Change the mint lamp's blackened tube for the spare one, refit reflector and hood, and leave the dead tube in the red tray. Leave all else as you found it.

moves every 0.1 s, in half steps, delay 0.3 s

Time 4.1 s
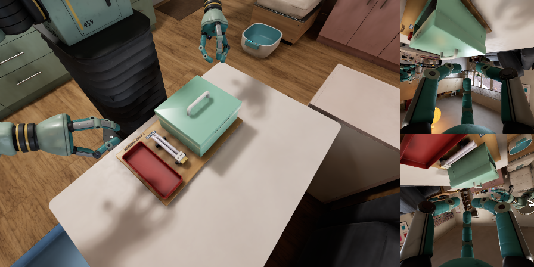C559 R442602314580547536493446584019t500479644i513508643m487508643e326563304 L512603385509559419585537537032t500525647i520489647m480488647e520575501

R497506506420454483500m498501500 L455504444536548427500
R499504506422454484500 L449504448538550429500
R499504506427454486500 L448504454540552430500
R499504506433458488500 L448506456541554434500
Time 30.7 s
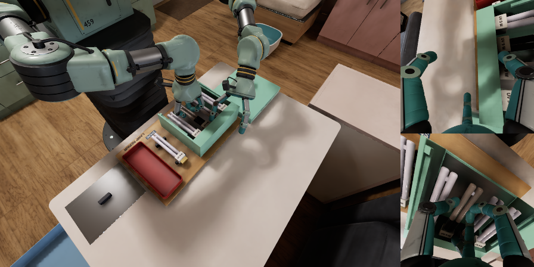C559 R487633355500600500565500576016t500477645i505511640m493511640e428558320 L525629338477571433405499532124t500571647i560465647m440465647e524570445

R490496505
R485498509
R477498516e500494500
R472498520 Lt500498500
R466496525
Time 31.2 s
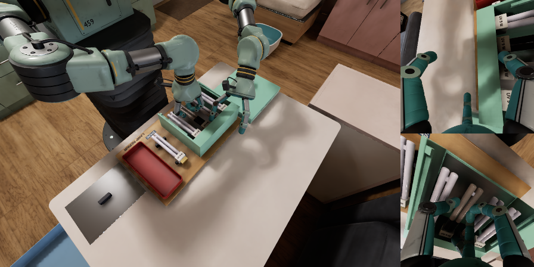C559 R487633355501600500566500576015t500477645i504511640m494511640e427557320 L525630338477571433405499532124t500571646i560465647m440465647e524570445

R471496518 Lt500496501
R473498516
R477498516
R477498516
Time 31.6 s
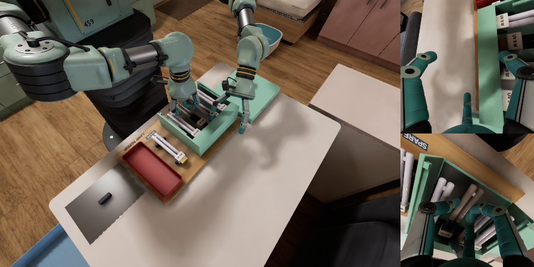C559 R482632359500600500565500576015t500477645i504511640m494511640e426556319 L525629338477571433405500532124t500570646i560465647m440465647e524570445

R479496514 L496496500
R485498509 L496490500
L494480502
L494468504
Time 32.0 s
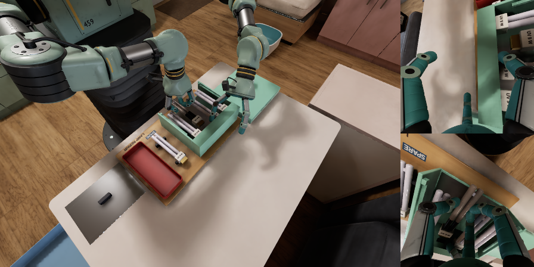C559 R479633361500600500566500576015t500477645i504511640m494511640e426556318 L525630338477571433405500532123t500569647i560465647m440465647e524570445

L492460505t500500499
L492460505t500501500
L492468505
R498496500 L494480502
